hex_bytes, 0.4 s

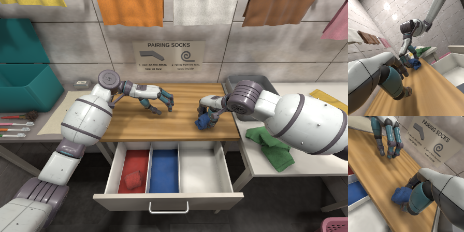R 145 537 458, -1 100 1, -42 -1 91, 26, tips 22 32 153, 30 78 155, 6 78 155. L -47 510 499, 50 87 0, -87 50 0, 36, tips 21 -30 153, 30 -86 154, 6 -86 154. Base. Head 0 48. Camera 1409, 0 74 67, 100 0 0

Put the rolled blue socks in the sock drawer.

8107FD71382A802820CF17F981A803800800800800800800800800800800800800B25800800800800800800800800800800800800800800
